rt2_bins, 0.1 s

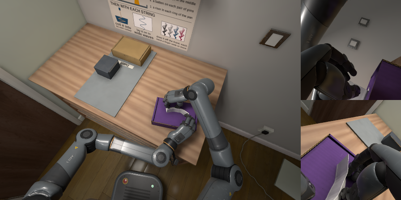R 591 -167 937, 1 1 -100, 3 100 1, 24, tips 16 24 124, 25 65 125, 6 65 124, -14 65 121. L 506 -244 960, 85 -15 -51, -30 66 -69, 19, tips 17 -29 124, 25 -65 125, 6 -64 125, -14 -64 121. Base. Camera 266 -120 1636, 44 10 -89, 16 -99 -3

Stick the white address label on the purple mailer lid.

0 128 128 128 128 128 128 198 128 128 128 128 128 128 128 128 128 128 128 128 122 129 131 123 132 131 199 128 128 128 128 128 128 128 128 128 128 128 128 128 128 128
